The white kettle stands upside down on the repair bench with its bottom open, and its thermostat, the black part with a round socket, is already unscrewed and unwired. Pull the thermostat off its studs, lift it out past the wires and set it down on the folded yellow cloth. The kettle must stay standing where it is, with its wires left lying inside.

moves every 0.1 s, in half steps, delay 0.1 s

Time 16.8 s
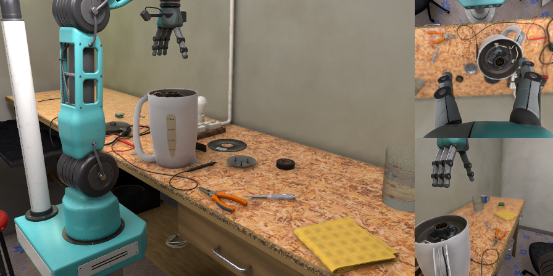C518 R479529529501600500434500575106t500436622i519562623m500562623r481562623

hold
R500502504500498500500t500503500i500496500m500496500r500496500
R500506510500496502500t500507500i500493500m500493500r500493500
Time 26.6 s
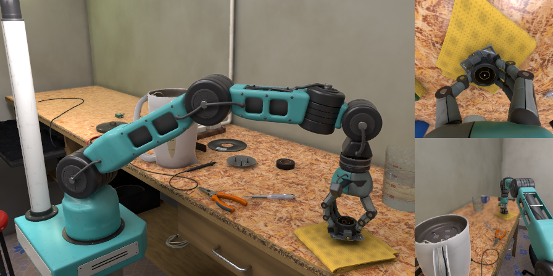C518 R580610424500600500422500563037t500475620i519526624m500527623r481525623

hold
R500500500
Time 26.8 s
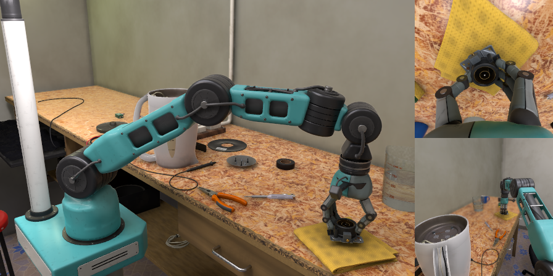C518 R580611424500600500422500563037t500475620i519526624m500527623r481525623

Rt500542474i500464482
Rt500534483i500471488m500475492r500477492
Rt500513496i500490497m500491498r500492498
R500498500t500499500i500501500m500501500r500501500
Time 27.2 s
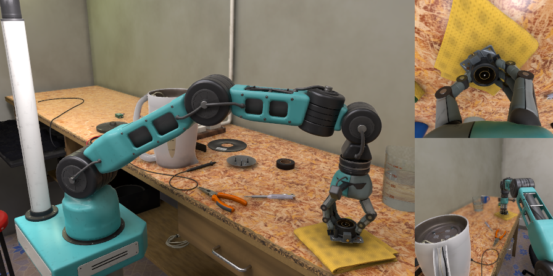C518 R580611424500600500422500563038t500475620i519526624m500527623r481525623

hold
R500498500t500499500i500505501r500501500
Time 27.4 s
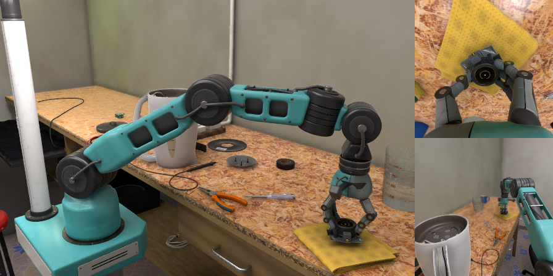C518 R580610424500600500422500563041t500474620i519524623m500530624r481526623

R500498500i500504500m500499500r500501500
R500496500t500498500i500505500m500502500r500503500
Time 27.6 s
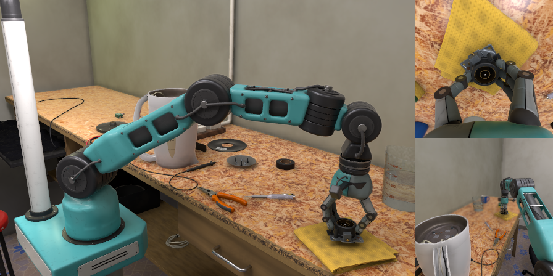C518 R580610424500600500422500563042t500473620i519527624m500530624r481526623

R500494500t500493501i500508500m500506500r500508500
R500488500t500487501i500509500m500510500r500512500
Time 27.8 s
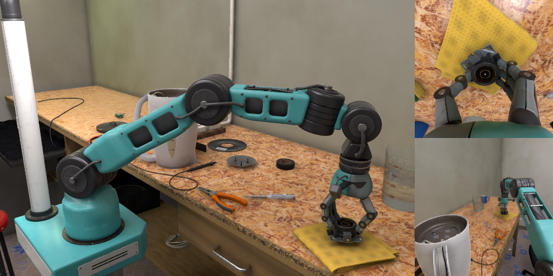C518 R580610424500600500422500563046t500471621i519531624m500531624r481529623

R500476502t500486501i500510499m500511499r500512500
R500462502t500487500i500511499m500511499r500511499
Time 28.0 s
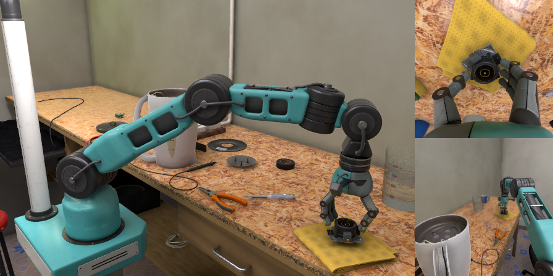C518 R580608424500600500422500563056t500466621i519535624m500536624r481535623

R500448500t500489500i500510499m500509499r500509499
R500444500m500505500r500507500
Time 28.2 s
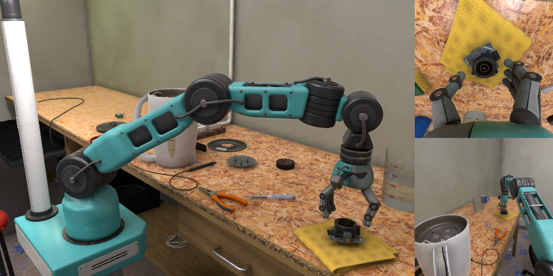C518 R580604424500600500422500563069t500459622i519541623m500542623r481541623

R500446502r500504500
R500452502
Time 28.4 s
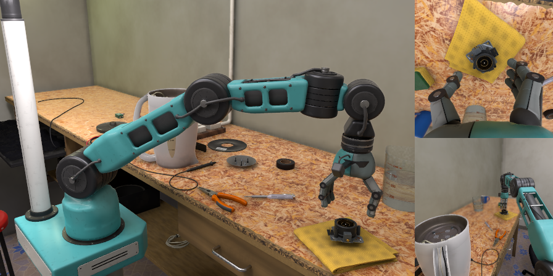C518 R580596424500600500422501563077t500454622i519545623m500546623r481545623

R500464500
R500478498
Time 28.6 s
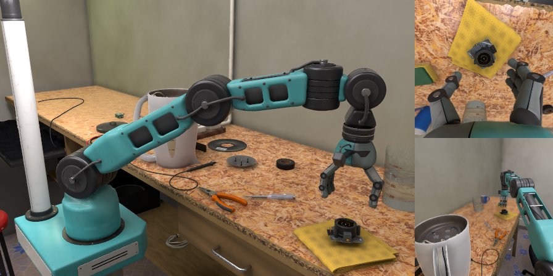C518 R580593424501600500422501563078t500453622i519546623m500546623r481546623

R500490500
R500496500
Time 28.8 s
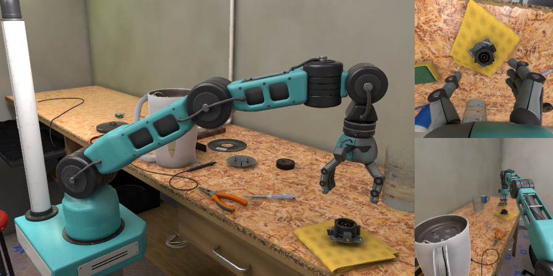C518 R580591424500600500422501563078t500453622i519546623m500546623r481546623

hold
hold
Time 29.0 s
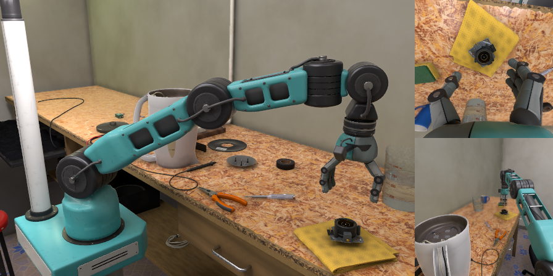C518 R580591424500600500422500563079t500453622i519546623m500546623r481546623

hold
hold
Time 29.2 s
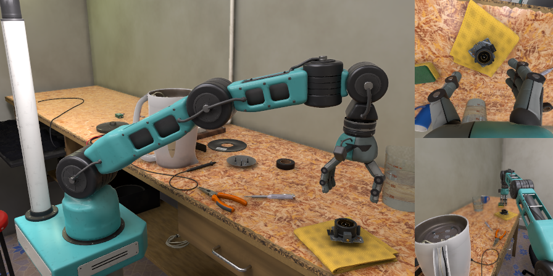C518 R580591424500600500422500563079t500453622i519546623m500546623r481546623

hold
hold
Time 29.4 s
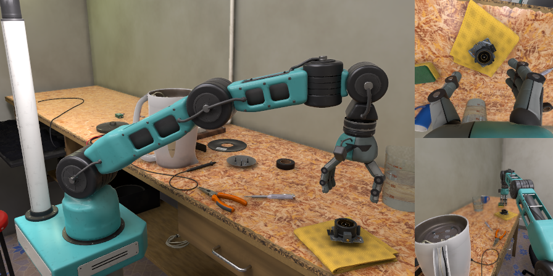C518 R580591424500600500422500563079t500453622i519546623m500546623r481546623

hold
hold
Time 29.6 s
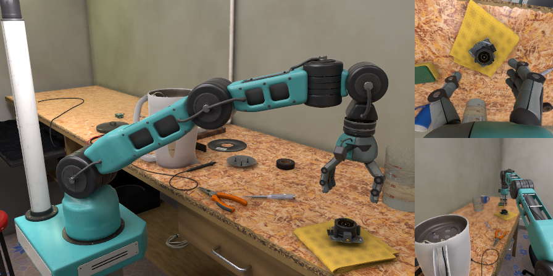C518 R580591424500600500422500563079t500453622i519546623m500546623r481546623

hold
hold
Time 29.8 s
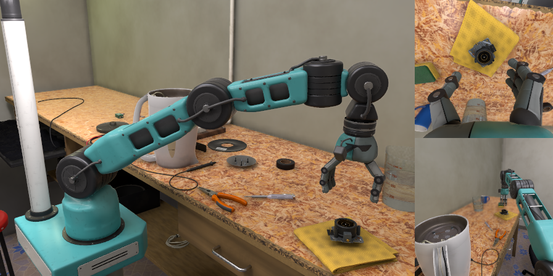C518 R580591424500600500422500563079t500453622i519546623m500546623r481546623

done
